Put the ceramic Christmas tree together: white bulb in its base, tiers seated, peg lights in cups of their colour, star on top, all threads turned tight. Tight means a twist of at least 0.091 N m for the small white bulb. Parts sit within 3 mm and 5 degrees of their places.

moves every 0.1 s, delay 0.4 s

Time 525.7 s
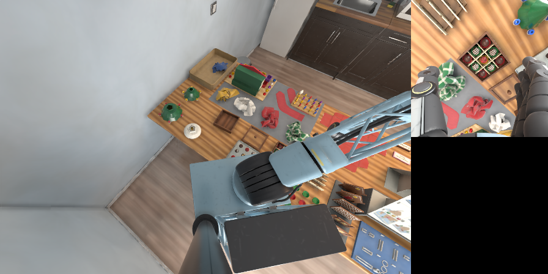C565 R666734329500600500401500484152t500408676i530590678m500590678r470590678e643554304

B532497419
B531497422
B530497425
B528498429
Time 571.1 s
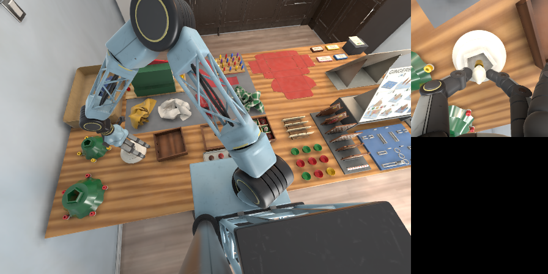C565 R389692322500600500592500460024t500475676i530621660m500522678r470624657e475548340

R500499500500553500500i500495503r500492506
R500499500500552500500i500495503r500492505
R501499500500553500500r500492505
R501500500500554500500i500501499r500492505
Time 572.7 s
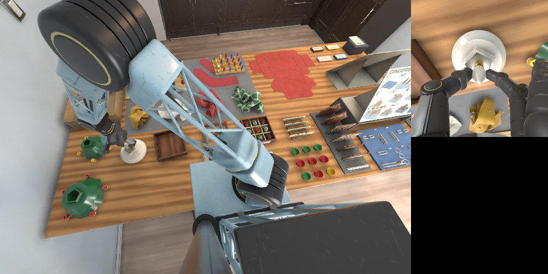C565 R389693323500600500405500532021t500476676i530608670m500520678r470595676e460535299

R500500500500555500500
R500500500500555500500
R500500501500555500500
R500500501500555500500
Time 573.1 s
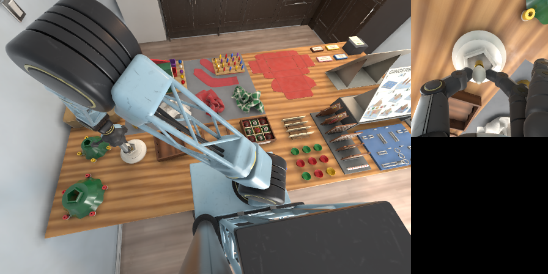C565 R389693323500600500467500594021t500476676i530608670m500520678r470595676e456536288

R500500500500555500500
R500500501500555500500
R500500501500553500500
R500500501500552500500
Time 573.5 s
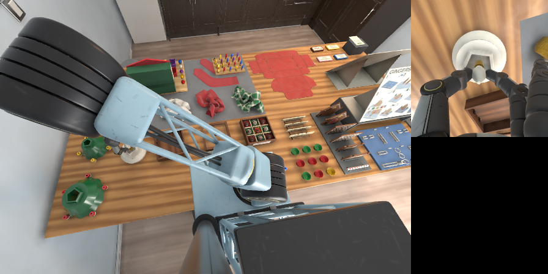C565 R389693323500600500534500594021t500476676i530608670m500520678r470595676e452538278

R500499501500552500500e489512472
R500500501500553500500
R500500501500552500500
R500500501500551500500
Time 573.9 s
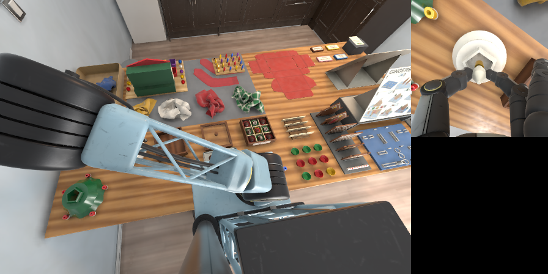C565 R389693323500600500593500536021t500476676i530608670m500520678r470595676e449541267

R500500501500540500500
R500500501500521500500t500508497m500488496
R501499502
hold
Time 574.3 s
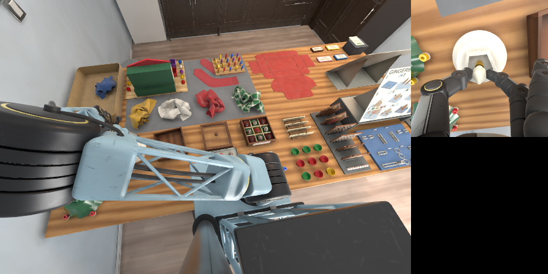C565 R389693322500600500596500473021t500476676i530608670m500521678r470595676e445546257

hold
R501500500500497500500t500504499m500494498
R502500500500495500500t500499500m500499500
R502500500500494500500m500501500
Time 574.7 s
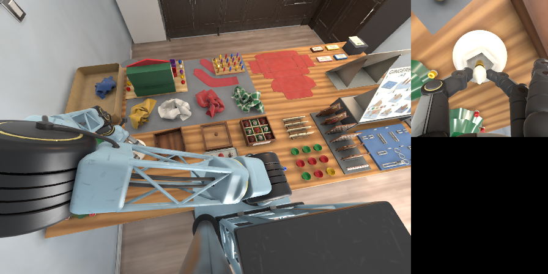C565 R389693323500600500589500455021t500477676i530608670m500521678r470595676e444548255

R502500500500492500500t500499500
R501500500500477500500m500501500
R501500500500460500500t500499500m500502500
R501500500500450500500t500496500i500501499m500505500r500502499e507490520
R501500500501448500500t500492500i500508494m500508500r500515492
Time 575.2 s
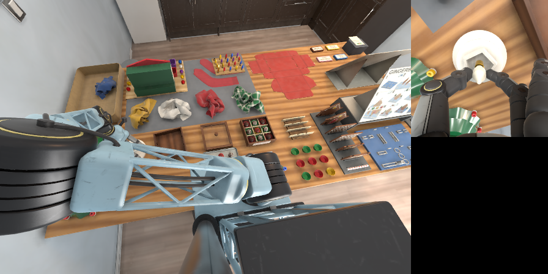C565 R389693323500600500593500462025t500475676i530608670m500522678r470595676e444547256

R500500500501448500500t500491499i500507495r500519489
R500499500500448500500t500495500i500515489m500504500r500519488
R500499501500447500500t500499500r500516489
R500500500500446500500t500501500r500512491
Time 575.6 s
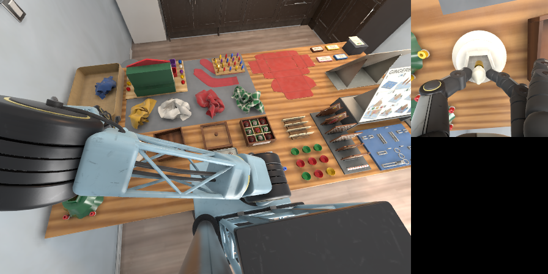C565 R390693322500600500599500515030t500472676i530607671m500525678r470596676e447543263

R500500500500446500500r500508493
R500499500500446500500i500505496
R500499500500445500500i500505496r500503497
R500499500500445500500r500503497
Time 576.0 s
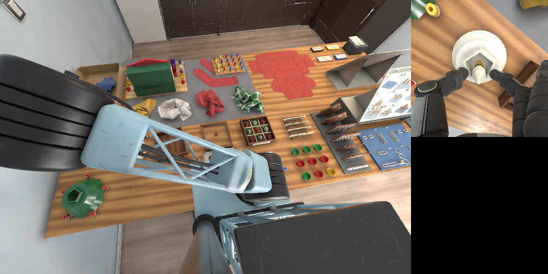C565 R389693323500600500554500584040t500467676i530619662m500530678r470621660e451539274

R500500500500445500500i500502498r500503497
R501500500500445500500i500502498r500503497
R500500499500444500500r500503497
R500500500500443500500r500503497
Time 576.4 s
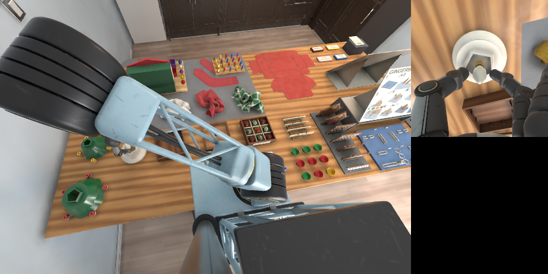C565 R389693323500600500490500599040t500467676i530623658m500530678r470620661e455536285

R500500500500443500500
R501500500500443500500r500506494e509501525
R501500499500443500500
R500500499500443500500
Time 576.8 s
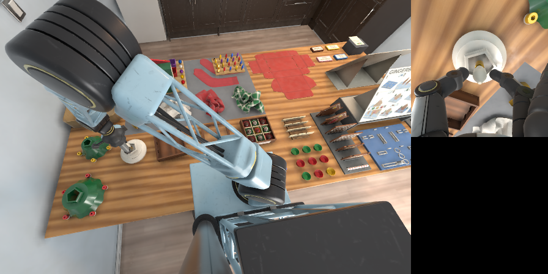C565 R389693322500600500422500563040t500467676i530623659m500530678r470619662e459535295

R500500500500444500500
R501500500500445500500
R501500500500445500500
R500499500500445500500
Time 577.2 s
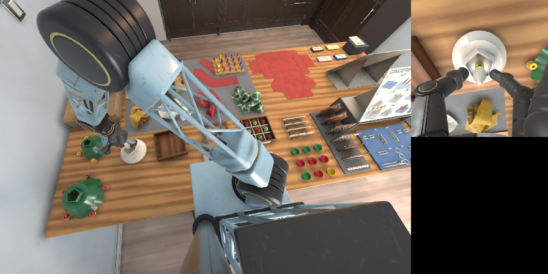C565 R389693322500600501401500486040t500467676i530623659m500530678r470618663e463536306

R500499500500445500500
R501500500500445500500e509508524
R501501500500446500500
R500500500500447500500
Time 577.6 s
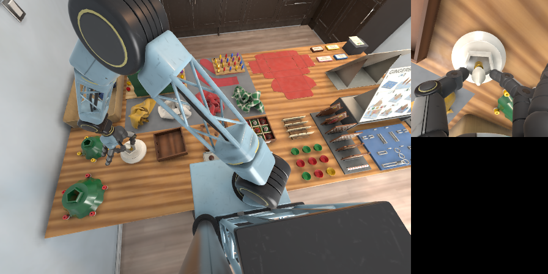C565 R389693322500600500448500415040t500467676i530623659m500530678r470619662e467538317

R500499500500448500500
R501500500500449500500
R501500500500449500500
R501500500500450500500
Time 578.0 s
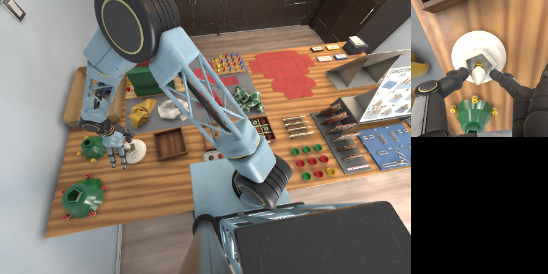C565 R389693322500600500513500401040t500467676i530623659m500530678r470619662e470541327

R500500500500450500500
R500500500500459500500
R500500500500477500500
hold
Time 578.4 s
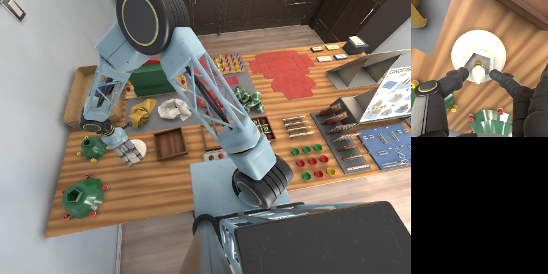C565 R389693322500600500576500435040t500467676i530623659m500530678r470619662e474546337

hold
hold
R500500501500503500500t500502500i500502498m500498500
R500500501500504500500t500505500m500495500
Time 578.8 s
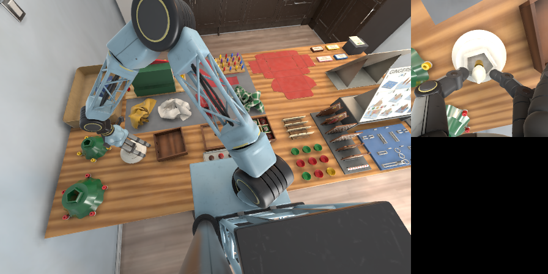C565 R389693322500600500597500476040t500467676i530623659m500530678r470619662e476550342

R500499501500504500500t500508500m500491500
R501499500499503500500t500505500m500495500
R501500500500503500500t500505500m500494500
R501500500500506500500t500505500m500496500
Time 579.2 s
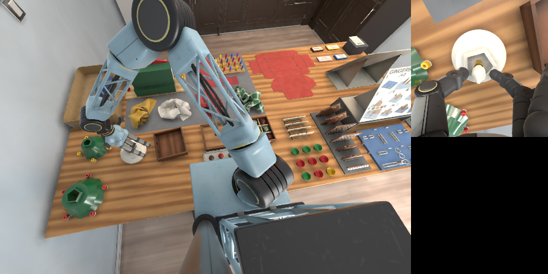C565 R389693322500600500596500473037t500468676i530622659m500529678r470619662e476550342

R500500499500521500500t500502499m500497499
R500500499500538500500t500504498i500501499m500493497r500504497
R500500500500549500500t500508497i500497503m500489495r500499500
R500499500500552500500t500509497i500493506m500487495r500495504
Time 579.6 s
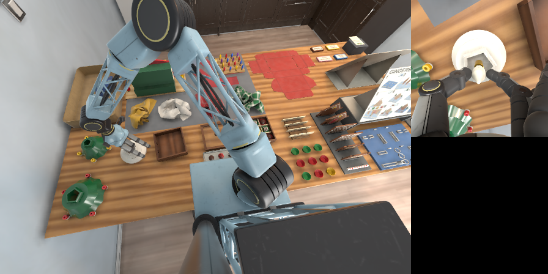C565 R389693322500600500595500468025t500474676i530622660m500522678r470619662e476549341

R500499500500553500500t500510497i500491507r500492506
R500499500500553500500i500491506r500492506
R501499500500553500500i500493505r500492506
R501499500500553500500i500494504r500492505
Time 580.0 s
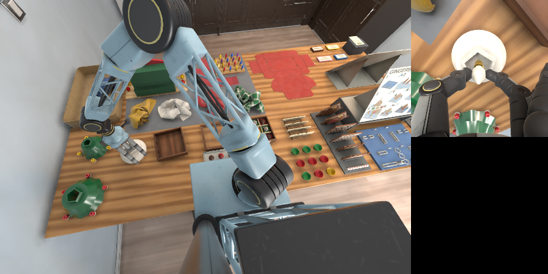C565 R389693322500600500566500425022t500475675i530620661m500520677r470619662e473544333

R501499500500554500500i500492505e489490472
R501499500500555499500i500495503r500497502
R501499500500555499500i500496502r500496502
R501500500500555500500i500497501r500496502
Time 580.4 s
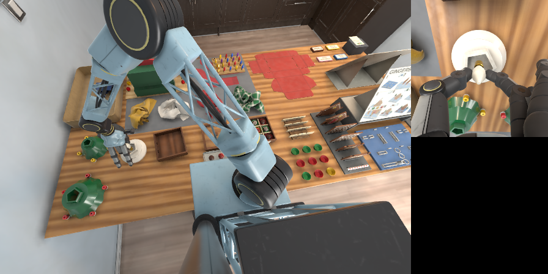C565 R389693322500600500497500400021t500476675i530610669m500520677r470610669e469540323

R501499500500555500500i500497502r500497501
R501499500500555500500i500496502r500497501
R501500500500556500500i500496502r500496502
R501499499500557500500i500498501r500495502
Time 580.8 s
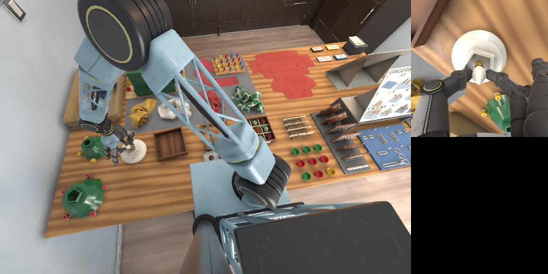C565 R389693322500600500428500430021t500476675i530604673m500520677r470604672e465537313

R501500499500558500500i500498501r500495502e489498470
R501500500499558500500
R501499500500557500500
R501500500500557500500
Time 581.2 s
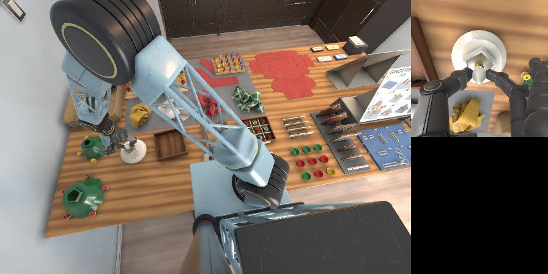C565 R389693323500600500400500502021t500476675i530599675m500520677r470600674e461536302

R501500499500556499500
R501500500499556500500
R501500500500555500500
R501499500500555500500e489506470
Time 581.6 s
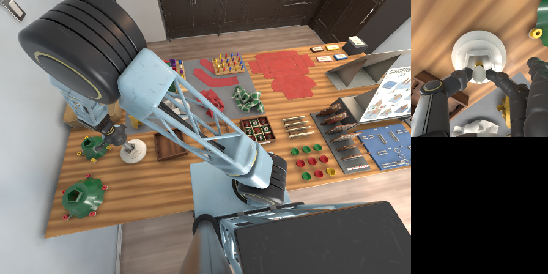C565 R389694323500600500441500581021t500476675i530598675m500520677r470595676e457536291

R500500500500555500500
R501500500500555500500
R501499500500554500500
R500500500500553500500
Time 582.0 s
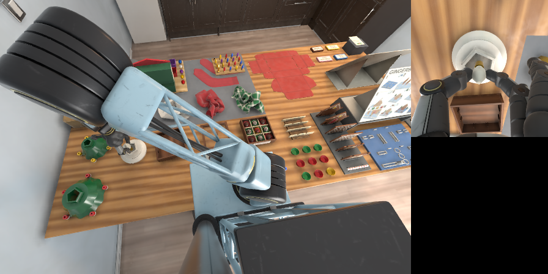C565 R389694323500600500505500600021t500476675i530598675m500520677r470595676e453538280

R500500500500552500500
R500499500500552500500
R500499500499553500500
R500500500500552500500e490514473
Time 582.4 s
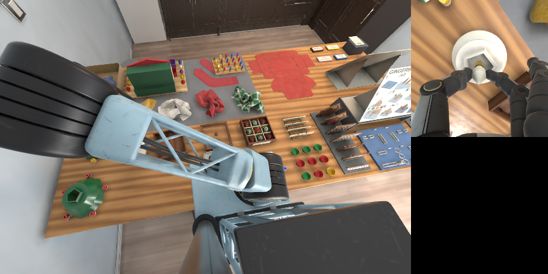C565 R390694323500600500580500560021t500476675i530598675m500520677r470595676e449541270

R501500500500551500500
R500499500500539500500
R500499500500521500500
hold
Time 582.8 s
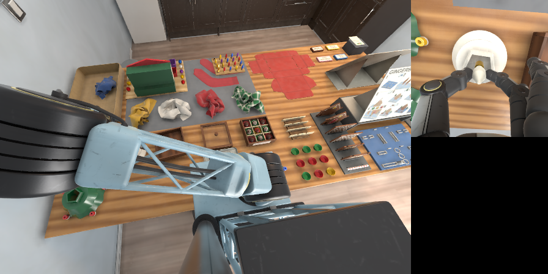C565 R389694322500600500600500491021t500476675i530598675m500520677r470595676e445545260

hold
R501499501
hold
hold
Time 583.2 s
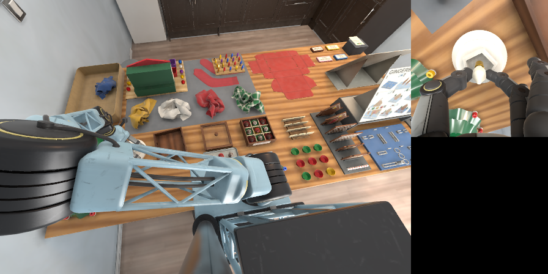C565 R389694322500600500590500455021t500476675i530598675m500520677r470595676e443548254

R501499500500498500500t500504499m500493498
R501499500500496500500t500501500m500499500
R501499500500495500500t500499500m500501500
R501500500500492500500
R500500500500477500500t500499500m500501500
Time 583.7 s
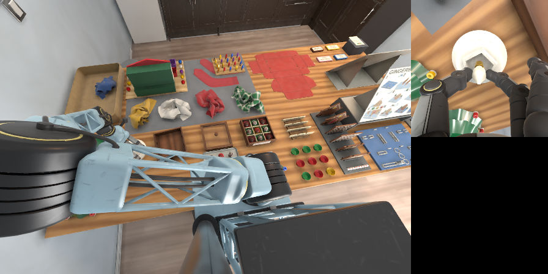C565 R390694322500600500590500457022t500475676i530598675m500521677r470595676e444548255

R500500500500460500500m500501500
R500499500500450500500t500495500i500502499m500506500r500502499
R501500500500448500500t500493500i500514492m500509500r500515492e508489522
R500499500500448500500t500493500i500516490m500507500r500517491
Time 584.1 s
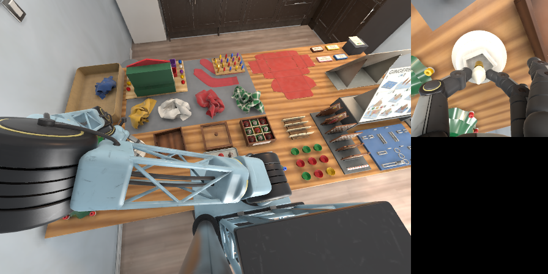C565 R390694323500600500598500479025t500474676i530598675m500522678r470595676e444547257

R501500500500447500500t500496500i500515490r500516490
R500499500500447501500t500499500i500513491r500516489
R501500500500446500500i500512491r500513490
R500500500500445500500i500509493
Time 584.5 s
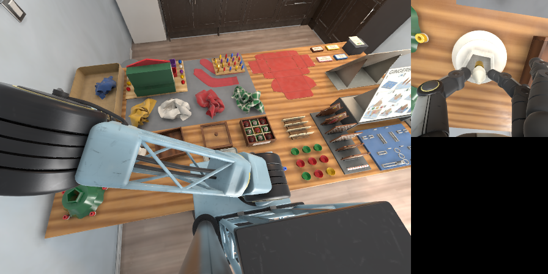C565 R389694323500600500587500550039t500468676i530610668m500530678r470609669e447542266

R499500500500445500500
R500499500500445500500i500502498r500503497
R500499500500445500500i500501499
R500499500500445500500r500504496
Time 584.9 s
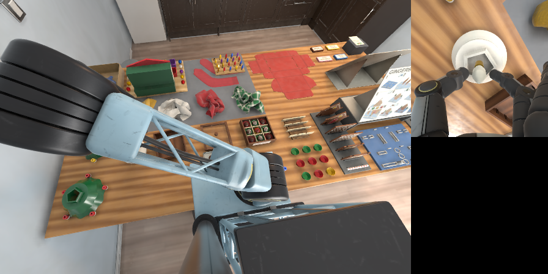C565 R389694323500600500536500593040t500467676i530622659m500530678r470622659e451538277

R500500500500445500500i500503498r500504496
R501500500500444500500e509498525
R501500500500443500500i500502498r500503497
R501500500499442500500i500501499
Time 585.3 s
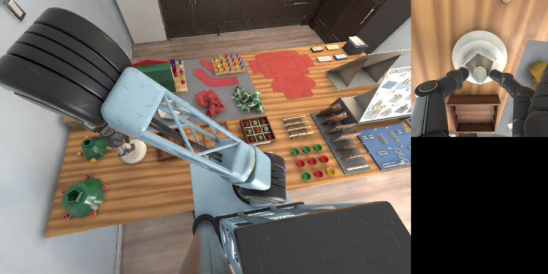C565 R389694323500600501451500587040t500467676i530623659m500530678r470622660e455536288

R500500500499442500500
R500500500500443500500
R500500499500445500500r500503497
R501500499500445500500
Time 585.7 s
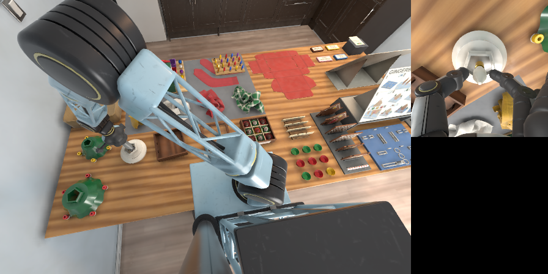C565 R389694322500600500403500524040t500467676i530625656m500530678r470621660e459536298

R501500500500445500500
R501500500500445500500r500503497e510505524
R500499500500445500500
R500500500500446500500r500503497
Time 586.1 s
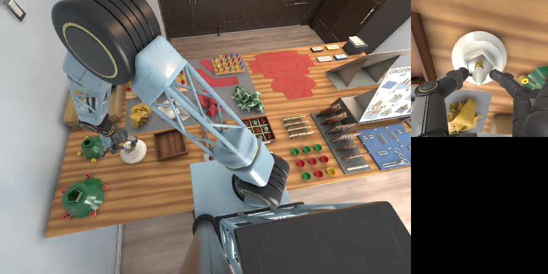C565 R389694322500600500410500457040t500467676i530625656m500530678r470620661e463537310

R500500500500447500500r500503497
R501500500499447500500r500506495
R500499500499447500500
R501500501500451500500
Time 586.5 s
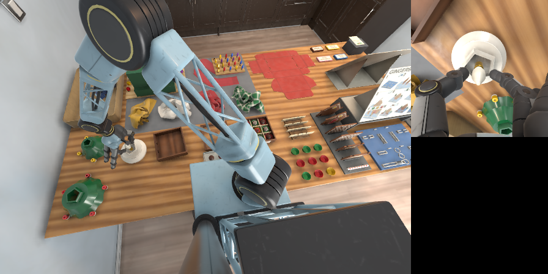C565 R389694322500600500475501403040t500467676i530625656m500530678r470618663e467539320

R500500500500468501500
hold
R500500499500498500500
hold
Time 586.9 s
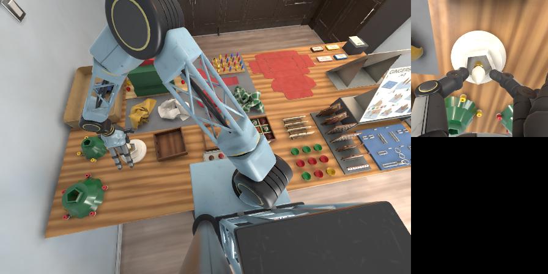C565 R389693322500600500538500408040t500467676i530625656m500530678r470623658e471543330

hold
R501500501500503500500t500504500m500497500
R500499501500504500500t500507500m500494500
R500499500500504500500t500510500m500490500
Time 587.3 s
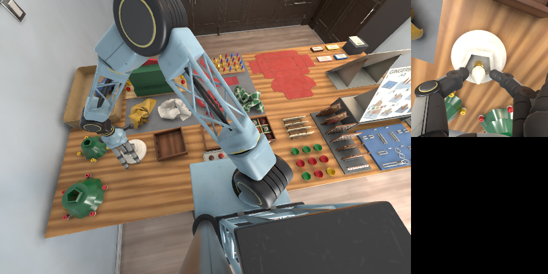C565 R389694322500600500549500413040t500467676i530625656m500530678r470624657e472544332

R500499500500503500500t500505500m500496500
R500500500500503500500t500505500m500496500
R500500500500506500500t500502499
R500500499500522500500t500505498i500496503m500493498r500498501
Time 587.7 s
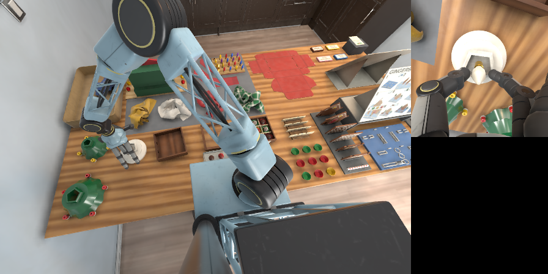C565 R389693322500600500545500411030t500472676i530625656m500525678r470624657e472544331

R501500499500540500500t500508497i500493506m500488496r500494505
R501500499500551500500t500510497i500493506m500486495r500492507e490489474
R500500500500553500500t500511497i500492506r500492506
R500500500500554500500i500492506r500492506
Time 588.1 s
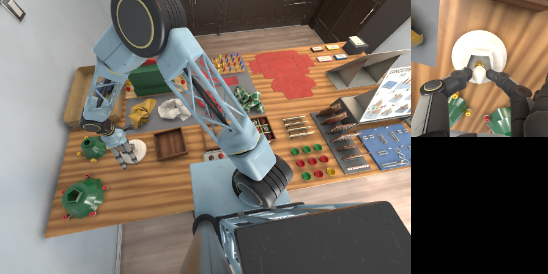C565 R389694322500600500525500403023t500475676i530623658m500521678r470623659e471543329

R501500500500555500500i500492506r500492506
R501500500500555500500i500492505r500492505
R500500500500556500500i500492505r500492505
R500500500500557500500t500509497i500492505r500494504
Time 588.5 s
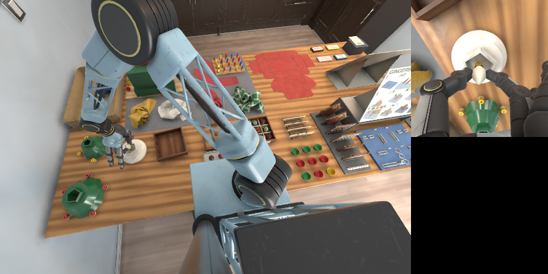C565 R389694322500600500461500408021t500476676i530615665m500521677r470614666e467539319

R500500499500557500500i500492505r500493504e489496471
R500500500500557500500i500492505
R500500500500557500500i500493503r500497502
R500500500500557500500i500496502r500497501
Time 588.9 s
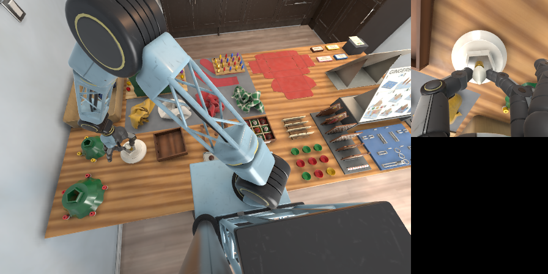C565 R389694323500600500407500463021t500476676i530606671m500521677r470606671e463537309

R500500500500556500500
R501500500500556500500i500497501r500499500e489501471
R501500500500557500500i500497501r500497501
R500500500500557500500
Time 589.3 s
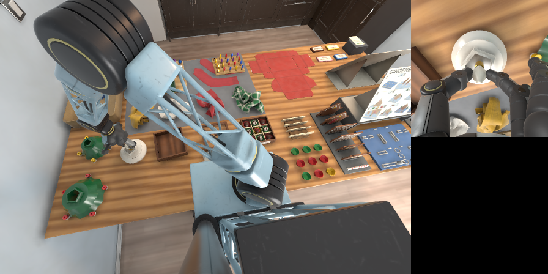C565 R389694323500600500414500551021t500476676i530597675m500521677r470600674e459536298

R500500500500557500500
R501500500500557500500r500497501
R501500500500556500500
R501500500500555500500
